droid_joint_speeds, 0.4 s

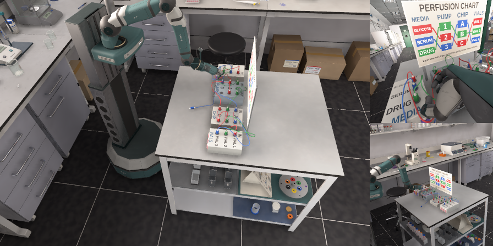R joints -21 63 108 -51 63, 616 257 111, 32 70 -64, 91 -41 1, 13, tips 17 27 106, 18 67 107, 6 43 74. Torso joints 822. Base. Camera 1007 -1030 1173, -30 58 -76, 91 41 -5

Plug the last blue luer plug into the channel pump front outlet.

[0.24, -0.29, 0.52, -0.19, -0.02, 0.86, 0.000, 0.000, 0.000, 0.000, 0.000, 0.000, 0.000, 0.000, 0.000, 0.000, 0.000, 0.000, 0.000]
